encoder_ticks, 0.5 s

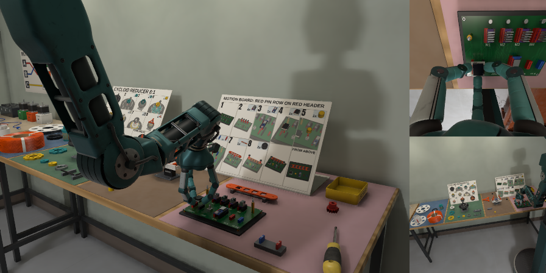R joints 5 12 92 34 -82 122, 489 23 42, 1 -1 -100, -58 -81 0, 22, tips 0 -20 151, 19 11 152, -13 8 149. Torso joints 737. Base. Camera -184 -436 414, 82 52 -24, 53 -85 -2
2107,2184,3097,2432,1114,3438,22,0,-20,151,19,11,152,-13,8,149,737,0,0,2048

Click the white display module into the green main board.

2105,2162,3110,2433,1145,3419,7,0,-11,147,6,1,145,-7,4,146,737,0,0,2048
